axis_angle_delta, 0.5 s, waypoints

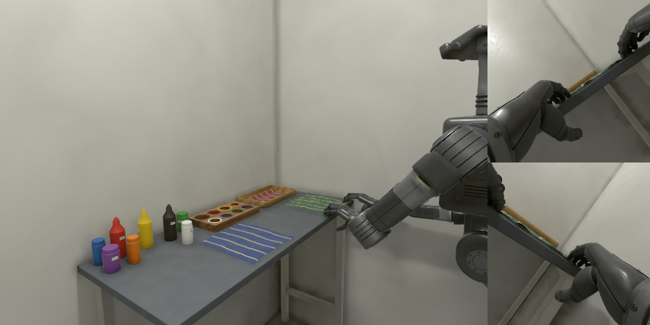R 542 -333 -23, 79 4 -61, 61 3 79, 71, tips 15 4 125, 21 90 125, 4 90 125, -13 90 122, -27 91 109. L 518 -132 -23, 78 -11 -61, -60 8 -79, 71, tips 15 -4 124, 21 -90 125, 4 -90 125, -13 -90 122, -28 -92 108. Base. Camera -115 1041 448, 71 -69 -16, -70 -71 -3

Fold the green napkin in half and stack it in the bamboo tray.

right position: -1.2 0.2 -0.4; rotation: 0.09 0.99 0.10 0.5; gripper: 5.6; thumb: 0.0 0.0 0.0; index: 0.1 -0.4 0.0; middle: 0.0 -0.5 0.0; ring: 0.0 0.0 0.0; little: 0.0 0.1 0.0
left position: -1.4 0.2 -0.4; rotation: 0.19 0.98 -0.06 0.5; gripper: 5.6; thumb: 0.0 0.0 0.0; index: -0.1 0.6 0.1; middle: 0.0 0.8 0.0; ring: 0.0 0.0 0.0; little: 0.0 0.0 0.0
base: 0.0 0.0 0.0
